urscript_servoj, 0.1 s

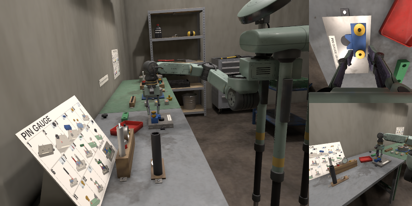R joints 73 103 -78 104 -75 98 -66, 678 -162 77, 0 0 -100, 99 15 0, 41. Torso joints 608. Base. Camera 448 1100 446, 17 -95 -25, -99 -16 -7
servoj([1.2788, 1.7898, -1.3639, 1.8075, -1.3066, 1.7120, -1.1477])
rq_move(167)
set_torso([0.608])
set_base([0.000, 0.000, 0.0000])

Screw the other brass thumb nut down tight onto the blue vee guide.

servoj([1.2750, 1.7755, -1.3519, 1.8071, -1.3181, 1.7277, -1.6694])
set_base([0.000, 0.000, 0.0001])
